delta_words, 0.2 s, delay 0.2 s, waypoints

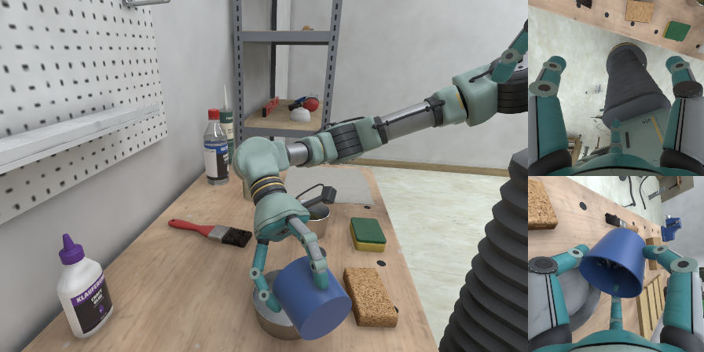R 65 310 300, 34 52 -79, -70 -42 -58, 83, tips 0 -50 146, 42 25 146, -43 26 147. L 327 20 283, 0 100 0, -55 0 84, 142, tips 0 82 147, 71 -41 147, -71 -41 147. Camera 415, 0 41 91, 100 -1 0

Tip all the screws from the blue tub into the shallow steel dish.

R left 4 down 6 away 14 tipnear 17 ccw 2 tipright 8 close 15t500516498i475485494m526484493 L right 0
